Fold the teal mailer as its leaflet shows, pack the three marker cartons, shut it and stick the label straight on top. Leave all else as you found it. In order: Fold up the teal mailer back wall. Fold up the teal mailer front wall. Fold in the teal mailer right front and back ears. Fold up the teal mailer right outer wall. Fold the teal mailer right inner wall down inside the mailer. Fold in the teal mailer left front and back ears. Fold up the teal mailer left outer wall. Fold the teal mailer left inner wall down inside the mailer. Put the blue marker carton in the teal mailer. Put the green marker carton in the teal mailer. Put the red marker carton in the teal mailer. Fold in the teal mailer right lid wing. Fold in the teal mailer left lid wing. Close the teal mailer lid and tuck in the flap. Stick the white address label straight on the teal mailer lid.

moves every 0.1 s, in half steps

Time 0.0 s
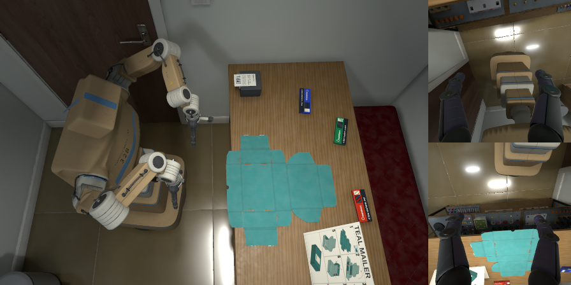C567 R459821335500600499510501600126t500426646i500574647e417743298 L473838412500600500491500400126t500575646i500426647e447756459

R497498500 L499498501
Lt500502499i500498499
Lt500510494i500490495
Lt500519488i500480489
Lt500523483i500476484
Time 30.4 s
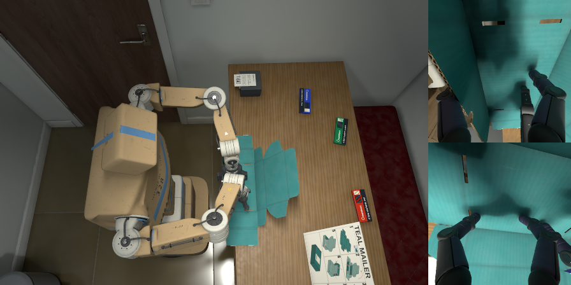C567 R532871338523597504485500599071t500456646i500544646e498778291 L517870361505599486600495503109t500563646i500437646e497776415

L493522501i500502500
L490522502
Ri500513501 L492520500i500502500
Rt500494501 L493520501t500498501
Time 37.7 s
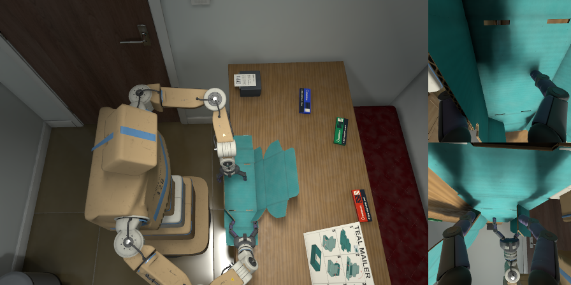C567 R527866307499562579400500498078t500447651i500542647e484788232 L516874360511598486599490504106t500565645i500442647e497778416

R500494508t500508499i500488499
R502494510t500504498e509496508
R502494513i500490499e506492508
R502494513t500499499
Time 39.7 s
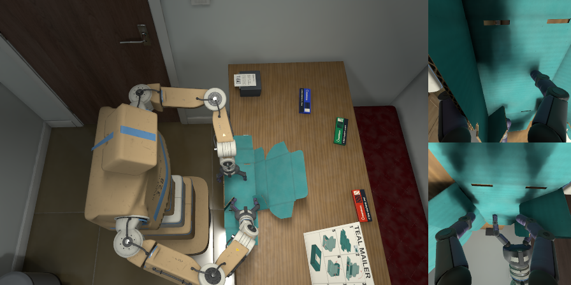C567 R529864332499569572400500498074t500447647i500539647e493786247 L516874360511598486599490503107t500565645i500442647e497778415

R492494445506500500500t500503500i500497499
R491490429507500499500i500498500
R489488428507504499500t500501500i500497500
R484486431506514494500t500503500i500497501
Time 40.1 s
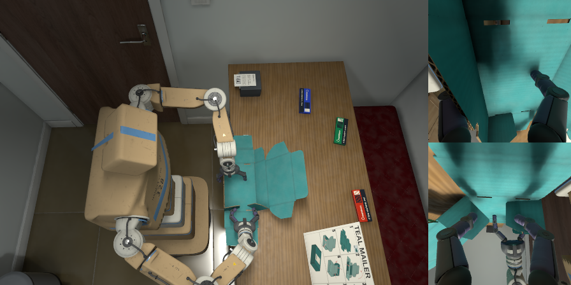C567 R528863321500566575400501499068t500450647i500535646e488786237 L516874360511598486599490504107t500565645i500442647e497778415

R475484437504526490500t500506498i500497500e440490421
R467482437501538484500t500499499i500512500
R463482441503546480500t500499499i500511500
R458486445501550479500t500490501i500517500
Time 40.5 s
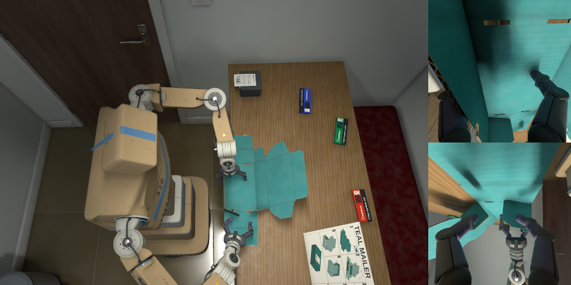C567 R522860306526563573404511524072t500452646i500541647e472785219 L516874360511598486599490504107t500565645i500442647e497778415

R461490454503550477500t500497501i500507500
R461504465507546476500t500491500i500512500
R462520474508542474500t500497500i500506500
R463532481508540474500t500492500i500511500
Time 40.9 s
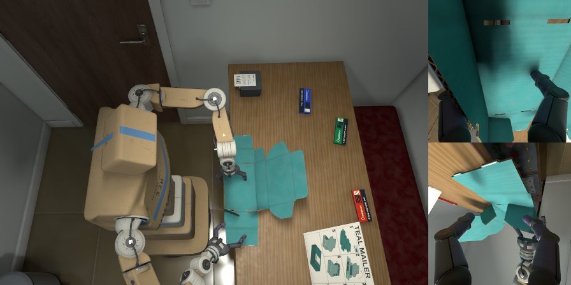C567 R515860298558553562420524554092t500444646i500553647e456791211 L516874360511598486599490504107t500565645i500442647e497778416

R467538482510538476500t500498500i500504500
R474548486513532481500t500494500i500508500
R486556492514526486500i500504499
R503550500513518490500t500495499i500506499e509568539
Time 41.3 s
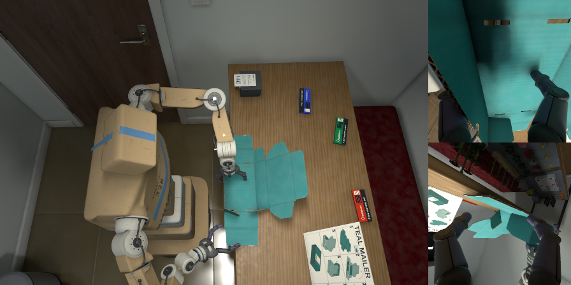C567 R511869294576541550437528573106t500438646i500561647e453808216 L516874360511598486599490504107t500565645i500442647e497778416

R517538503513512493500t500496500
R535520504508508497500t500497500i500503500
R545508505506506500500
R533500504
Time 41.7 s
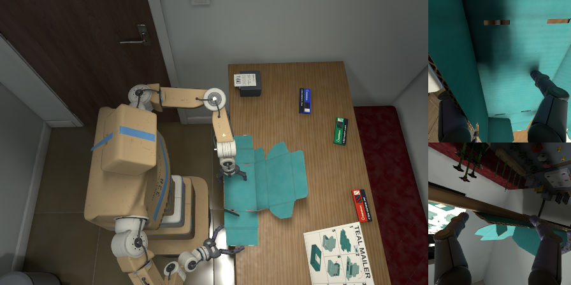C567 R516875294580536547443524578114t500434646i500565646e457814221 L516874360511598486599490504107t500565645i500442647e497778415

R511498503
hold
hold
R503472503501498501500
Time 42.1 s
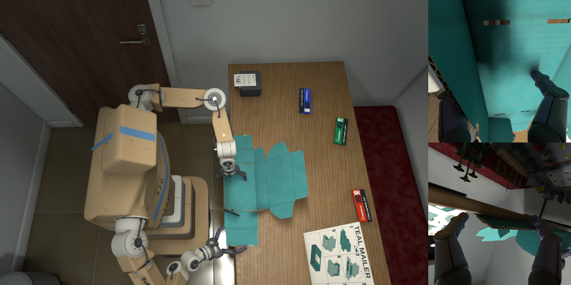C567 R519875294581536547443524579115t500434646i500565647e457814221 L516874360511598486599490504107t500565645i500442647e497778415

R507446507504494504500t500502500i500499500
R516436515509482508500t500507501i500491502
R521444524514472511500t500513502i500482503
R526454528521462518500t500522501i500468501
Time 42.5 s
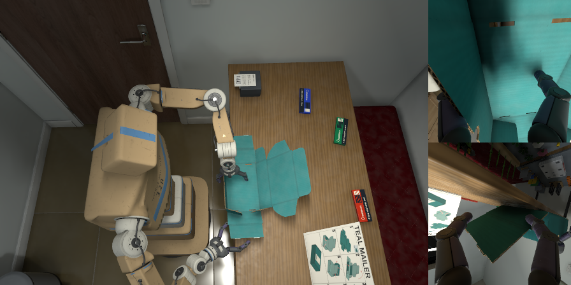C567 R522864298571536560432515572093t500444648i500554649e458804216 L516874360510599486599490503114t500571644i500440647e497778415

R529466531524456524500t500530499i500455495
R530478527524456527500t500526497i500462493e541462509
R531480525524460529500t500485498i500526497
R534482522523462531500t500468499i500554498
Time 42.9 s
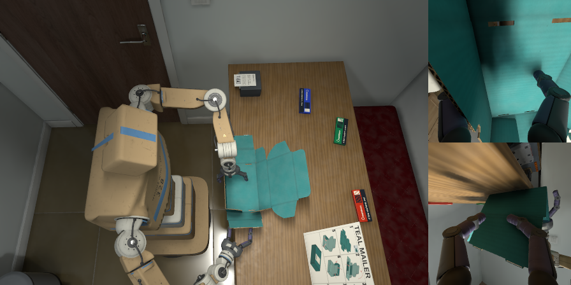C567 R528859303543534583414489549058t500457647i500532647e465796217 L516874360510599486599490503112t500570644i500441647e497778415

R534484519522464529500t500484500i500539499
R534488519523466528500t500496499i500531493
R534488519523468528500t500496500i500523493
R531490522520470528500t500481499i500532490
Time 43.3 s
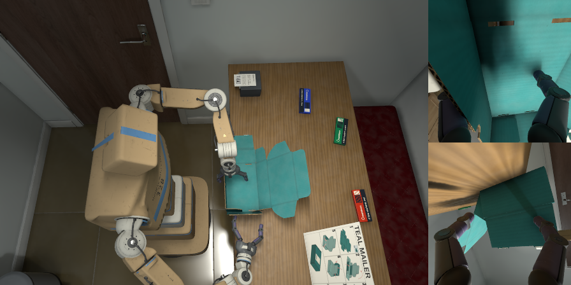C567 R535857307515526595409465524117t500441647i500575642e476799227 L516874360510599486599490503112t500570644i500441647e497778415

R530490524520472528500t500490501i500512497
R522496532519480524500t500489499i500512496
R512502539516488521500t500489497i500509496
R506504548514496520500t500488496i500510495
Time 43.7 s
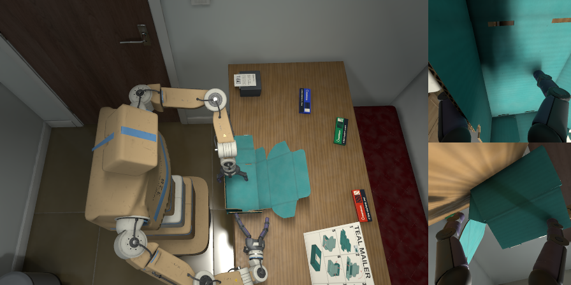C567 R539856312499516599414450507126t500426646i500592636e484809244 L516874360510599486599490503112t500570644i500441647e497778415

R503506551512500517500i500502499
R501506551511500511500i500496503
R496502550511500508500t500503501i500503496
R493498533507500504500t500504502i500494502
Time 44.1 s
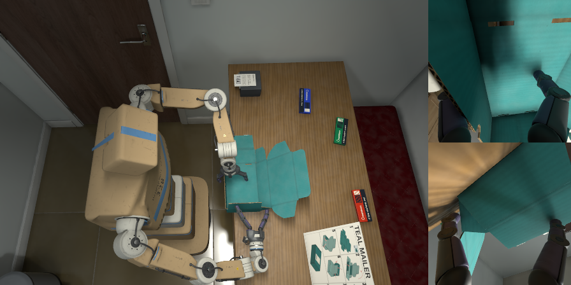C567 R539858323497506600420440501126t500420643i500597633e485816256 L516874360510599486599490503112t500570644i500441647e497778415

R493492513501500499500t500501500i500493503
R492490503499500496500t500497498i500490506
R492490503i500489507
R492490503496502496500
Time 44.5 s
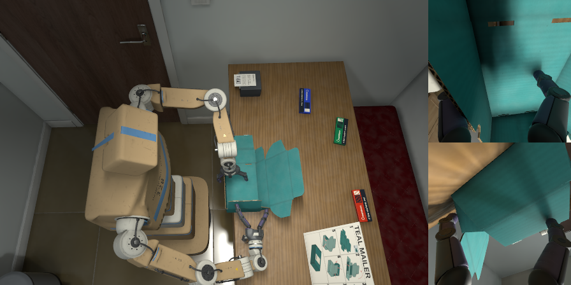C567 R538856324497506600419442501126t500417641i500590637e485815254 L516874360510599486599490503112t500570644i500441647e497778415

R494490503494502497500t500499499i500485509
R494490503493502499500t500499500i500486509
R492492506492504500500i500486507
R492492506490504499500t500499500i500485505
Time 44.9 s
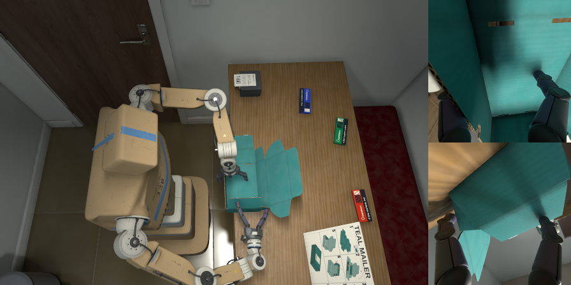C567 R537855324498510599418443505126t500414640i500581643e484811248 L516874360510599486599490503112t500570644i500441647e497778415

R492492509490504499500t500501500i500484503
R494494511486508497500i500489502
R496498513480514497500i500487502
R499500516474518495500i500483502
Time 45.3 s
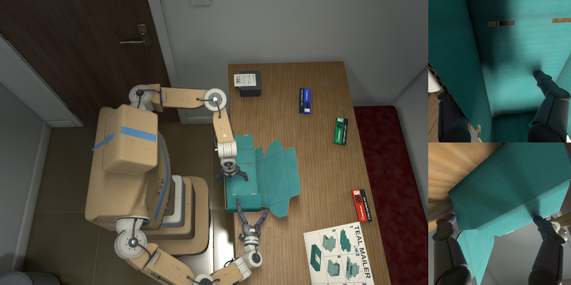C567 R536855326505522597418445517126t500415640i500569645e484805241 L516874360510599486599490503112t500570644i500441647e497778415

R502504518469520492500i500483502
R503508517463518489500i500484501
R503512514457516486500t500509504i500489502e515444493
R503514508457510486500t500523509i500470501e520446505
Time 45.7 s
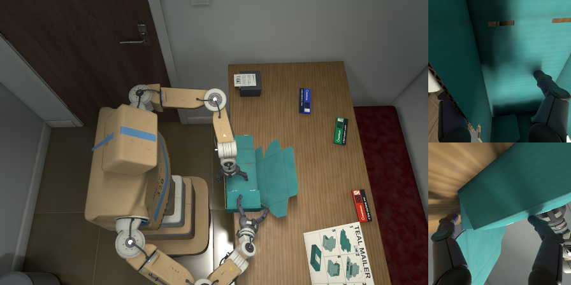C567 R537857328517541589417457536126t500417641i500561645e485795237 L516874360510599486599490503112t500570644i500441647e497778415

R504518507456506488500t500527510i500463500
R507520504457504492500t500532508i500450494
R504526501458504498500t500521505i500461496
R501530496458510503500t500515503i500466498
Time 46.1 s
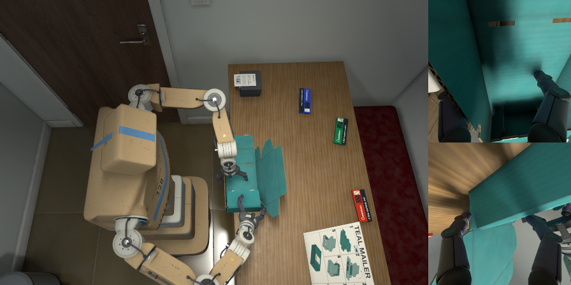C567 R538858328522565573418472550099t500440650i500556646e489785240 L516874360510599486599491503113t500571644i500441647e497778415

R499530493459516508500t500505501i500474500
R493532493465520510500t500496499i500480501
R489534494468520510500t500494497i500483501
R486536497469520509500t500497498i500480502
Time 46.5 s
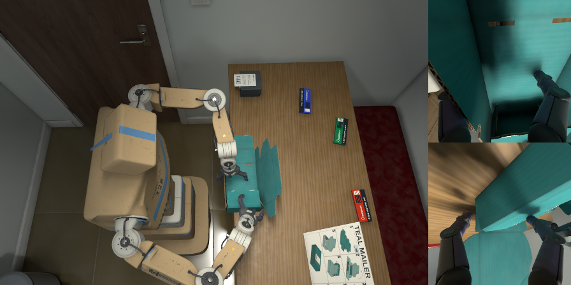C567 R538859326523578558428473564102t500439649i500558644e493779245 L516874360510599486599490503113t500571644i500441647e497778415

R482538502468522507500t500502499i500477502
R479538504466526506500t500505499i500474502
R477542506465532505500t500506500i500472503e526488570
R477546506462538505500t500506500i500472503 Le500502494
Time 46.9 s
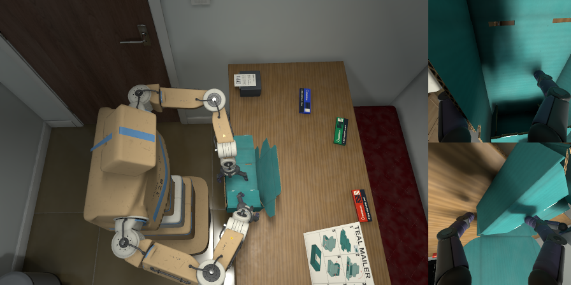C567 R535858326524585546441475577093t500444648i500553641e495774250 L516874360510599486599490503113t500571644i500441647e497778415

R504500501501494499500t500504500i500476504 L500498503500500500500
Rt500501499i500486506 Lt500488503
Rt500499498i500502503 L499500499
Rt500498498i500509501
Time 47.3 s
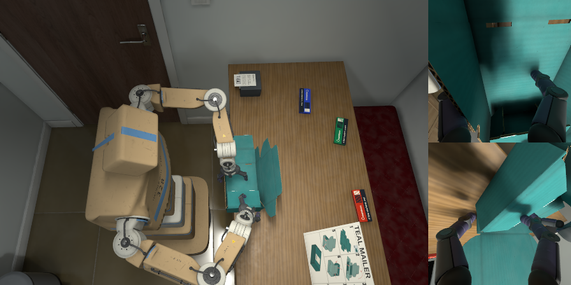C567 R536857326522584550439472574084t500447647i500547645e494774248 L517874360512598487599488504107t500566645i500441647e497777415

R494508506493502496500i500509501
Ri500509501
hold
Ri500502501
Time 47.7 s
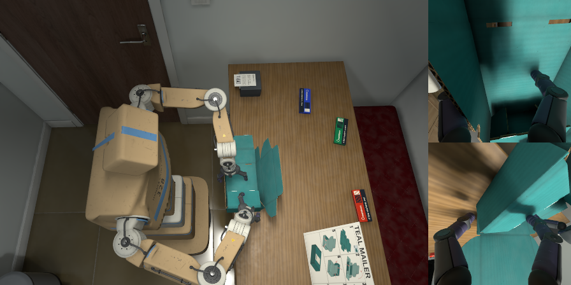C567 R536858326524584548440474575095t500446646i500558646e494774249 L517874360512598486599489504107t500566645i500441647e497777415

Ri500499501
hold
Ri500497501
R500504503503496494500i500496501
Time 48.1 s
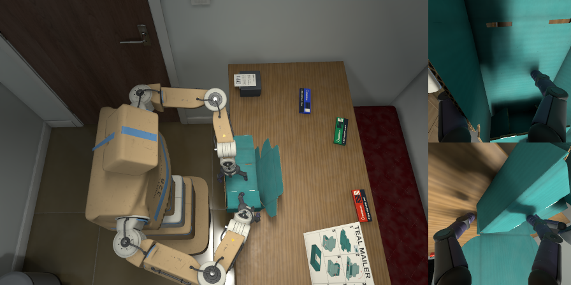C567 R536858326524584549439474575096t500446646i500558646e494774249 L517874360512598486599489504107t500566645i500441647e497777415

R507506499513488484500i500495501
R514508497520482477500t500497500i500498501
R517508497524478476500
R516508498525476477500t500501500i500493501
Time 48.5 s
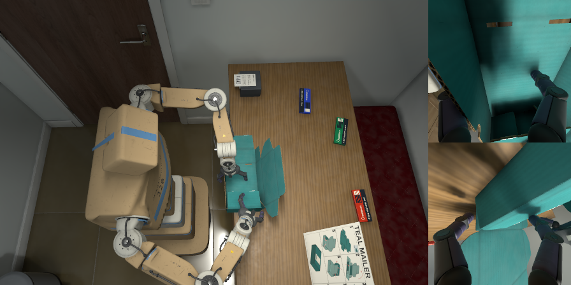C567 R539858326527572564426473562103t500443646i500563646e491780242 L517874360512598486599489504107t500566645i500441647e497777415

R514508503528474480500t500511501i500480502
R509508506528476488500t500519500i500467501
R504508507531478494500t500527498i500452497
R499506507534482500500t500528496i500449493
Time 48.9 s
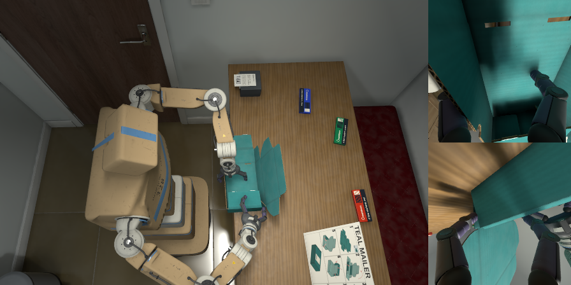C567 R541858327520554582417466543078t500453646i500548647e489788239 L517874360512598487599489504106t500565645i500441647e497777415

R494502503537486505500i500456493
R490500502534490508500t500521497i500470494
R486500503527492507500t500508500i500494500
R486500506517492505500t500494500i500517501
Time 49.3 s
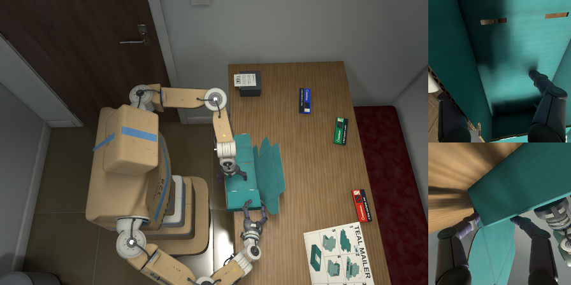C567 R541857326514536592417453531055t500456646i500527646e486798239 L517873360512598487599488504104t500562646i500441647e497776415

R487500507509494503500t500489500i500527501
Rt500489500i500528500
Rt500493500i500521498
Rt500496500i500513498
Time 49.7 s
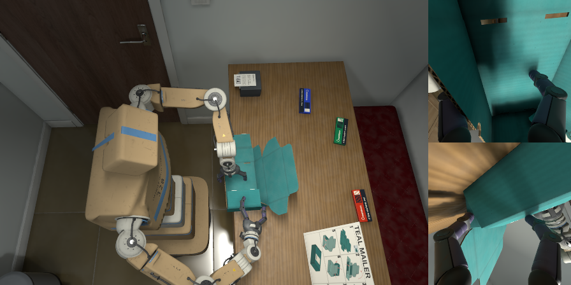C567 R540857327513535593417452529095t500444646i500556646e486799239 L517873360512598486599488504104t500562646i500441647e497776415

hold
R497498503
Rt500501500i500499500
Rt500505500i500498501
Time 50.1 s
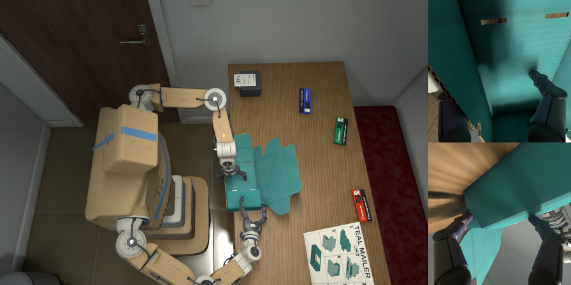C567 R540857327512534593417452529104t500441646i500562645e486800239 L517873360512598487599488504104t500562646i500441647e497776415

R497498500499502499500t500505500i500496501
R497500497496506499500t500500501i500498501
R497502497494508500500t500494500i500501501
R499504496494508500500t500493500i500500501
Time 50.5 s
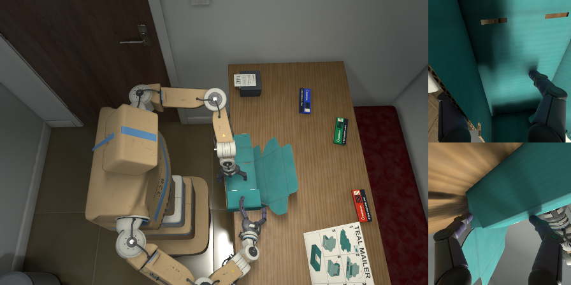C567 R540858326516537592418453533107t500440646i500563646e485799238 L517873360512598487599488504104t500562646i500441647e497776415

R501504496499504499500t500490500i500506501
R503506497501500499500t500497500i500502501
R506506500507498499500t500493500i500509500
R507504501508496500500t500497500i500503501
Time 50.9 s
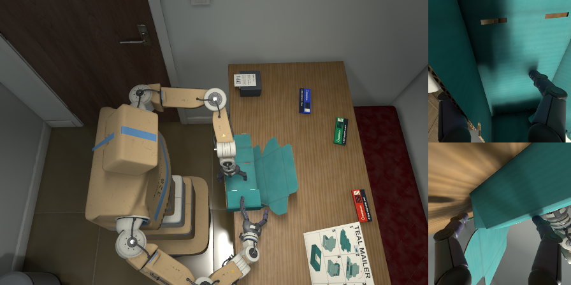C567 R541859326516534593419452532123t500432646i500572646e485800238 L517873360512598487599488504104t500562646i500441647e497776415

R509504503510494498500t500491499i500511498
R509504503510494498500t500497500i500504500
R507504507513492498500t500492498i500509497
R504504510516488501500t500499500i500502500
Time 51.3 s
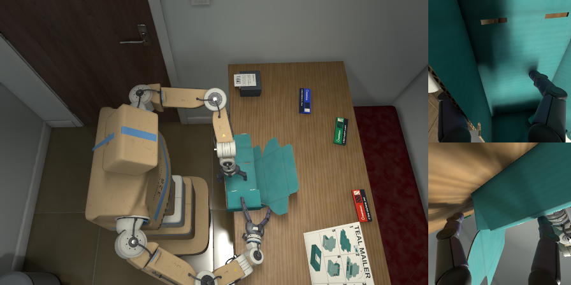C567 R543860326511526596417449523126t500424645i500581644e485806244 L517873360512598487599488504104t500562646i500441647e497776415

R500500514517486500500i500500501
R496498513514486500500t500505501i500491502
R492494509508490497500t500508503i500484505
R487490504501496496500t500517505i500470508
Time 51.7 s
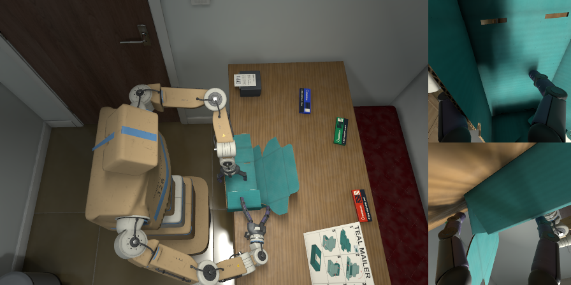C567 R542859328502517598415448511126t500430647i500574646e487811253 L517873360512598486599488504104t500562646i500441647e497776415

R490488502497500494500t500524505i500459507
R493490499496502496500t500527504i500452504
R493490501494502497500t500525502i500456499
R490492502493502499500t500517500i500470497
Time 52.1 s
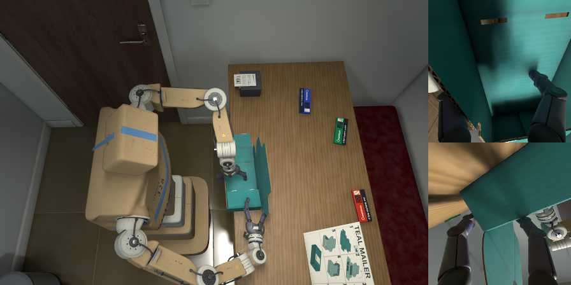C567 R541858328503520598415450513063t500455652i500535653e486809248 L517873360512598486599488504104t500562646i500441647e497776415

R490492502492502500500t500521495i500465484
R490494502492504500500t500522494i500475486
R490494502493502499500t500507499i500496498
R492496500494502500500t500493503i500517508
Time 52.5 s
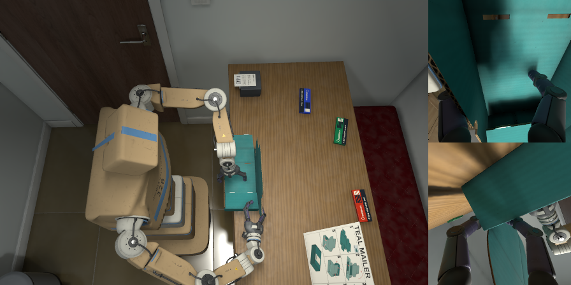C567 R540857328506525597415451518031t500466649i500514645e486805244 L516873360512598486599488503103t500561646i500441647e497776415

Rt500487504i500520508
R494498503t500488503i500517504
Rt500477498i500523496
Rt500464489i500533492
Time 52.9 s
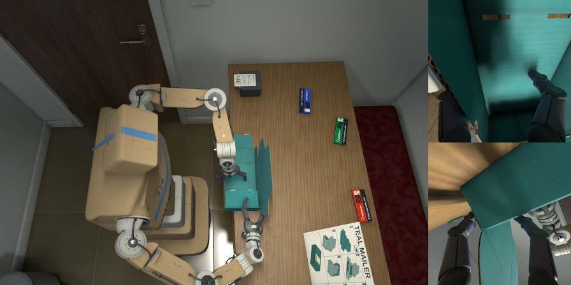C567 R539857328506526596415451519079t500444652i500539650e486804243 L516873360512598486599488503103t500561646i500441647e497776415

Rt500467488i500536490
Rt500484494i500528492
Rt500500501
Rt500507504i500505498
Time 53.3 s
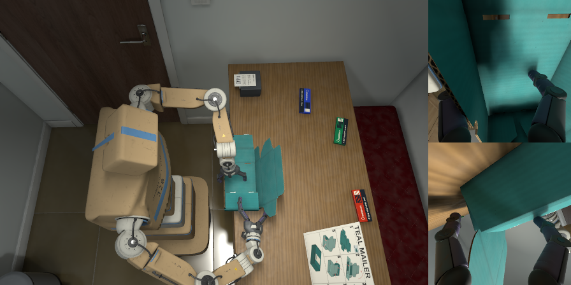C567 R539857328506526596415451519126t500422644i500571641e486804243 L516873360512598486599488503103t500561646i500441647e497776415

Rt500509503i500498501
Rt500510501i500493502
Rt500510500i500491504
Rt500509499i500488504
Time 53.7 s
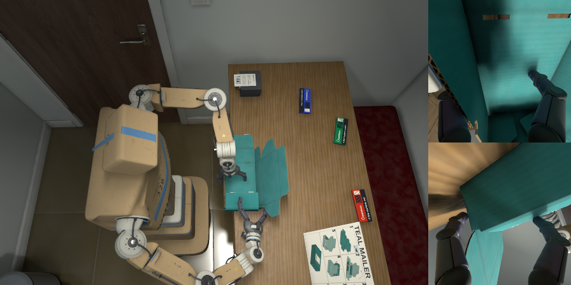C567 R539857328506526596415451518117t500434646i500568643e486804243 L516873360512598486599488503103t500561646i500441647e497776415

Rt500509499i500486504
Rt500509500i500486504
Rt500507500i500487503
Rt500500501
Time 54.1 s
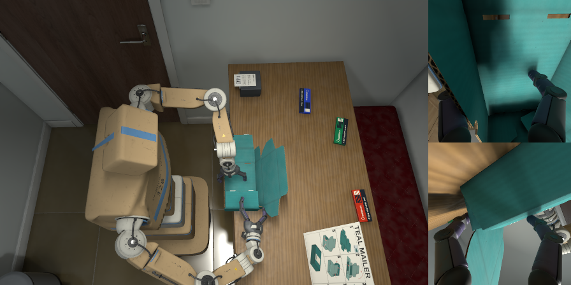C567 R539857328506526596415451518098t500443646i500558646e486804244 L516873360512598486599488503103t500561646i500441647e497776415

Rt500502502i500481502
Rt500515502i500465498
Rt500527500i500453493
Rt500522500i500466494
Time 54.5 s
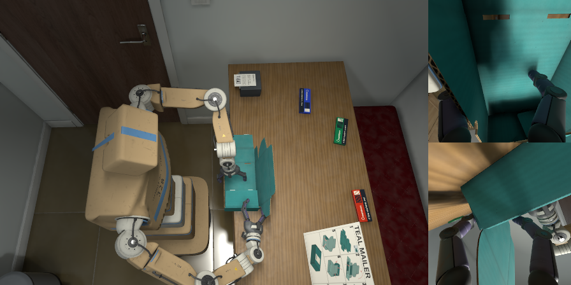C567 R539857328506526596415451518048t500459648i500524645e486804244 L516873360512598486599488503103t500561646i500441647e497776415

Rt500518496i500478493
Ri500494498
Rt500514496i500493499
Rt500509499i500499502
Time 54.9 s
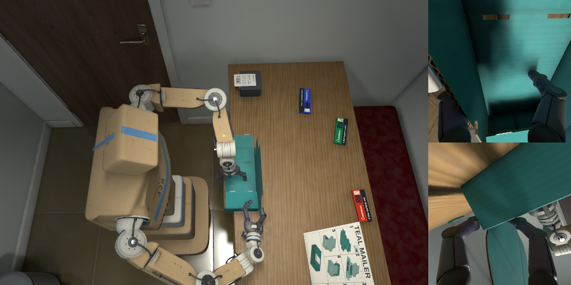C567 R540857328506526596415451519034t500467646i500517643e486804244 L516873360512598486599488503103t500561646i500441647e497776415

Rt500505499i500502502
Rt500503500i500503502
Rt500502500i500503502
Rt500501500i500504501
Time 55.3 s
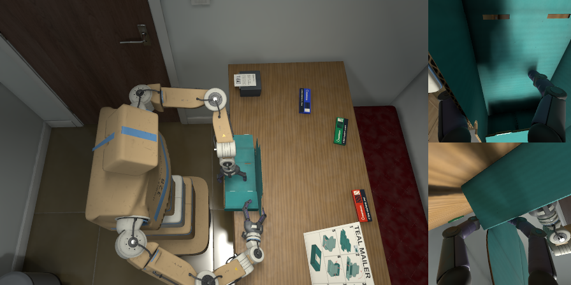C567 R540857328506526596415451519037t500466646i500520645e486804244 L516873360512598486599488503103t500561646i500441647e497776415

hold
hold
Ri500502501
Ri500502501
R500498503487502496500i500503501
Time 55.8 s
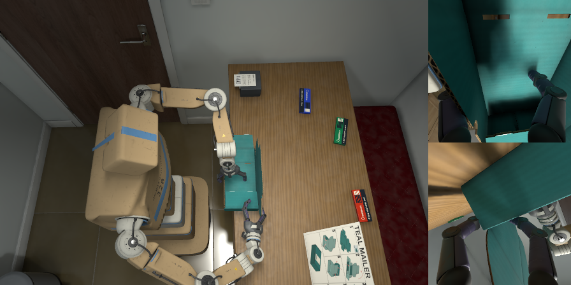C567 R539857328506526596415451519041t500465646i500523646e486804243 L516873360512598486599488503103t500561646i500441647e497776415

R503502506470506490500i500505501
R503504506457510489500t500497500i500512500
R500508506455512489500t500502500i500506500e516432496
R494510506457514492500t500492500i500515500e517438503 Le497514500
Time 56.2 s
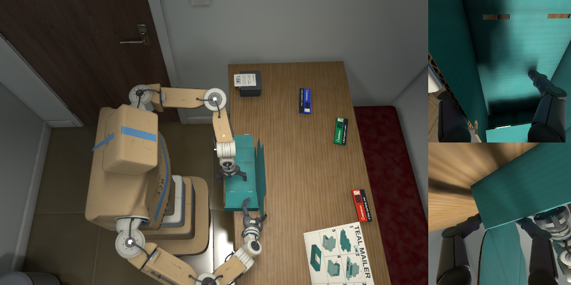C567 R540859328514548586413464535050t500465646i500532647e489793241 L516873360512598486599488503103t500561646i500441647e497776415

R492510506458516495500t500499500i500508500
R489510500459520502500t500489499i500517499
R490506496462522508500t500495499i500509499
R487506496468522513500t500495499i500508499
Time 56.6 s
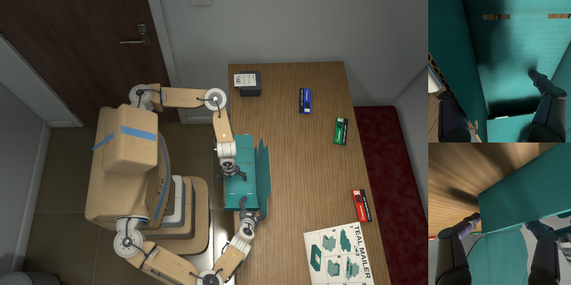C567 R539862328524570567420476554073t500456646i500546646e492782243 L516873360512598486599488503103t500562646i500441647e497777415

R489504497472520514500t500503500i500497500
R487502502476520513500t500514499i500479499
R486500503479520513500t500523497i500465495
R486500503480524512500t500522496i500465493
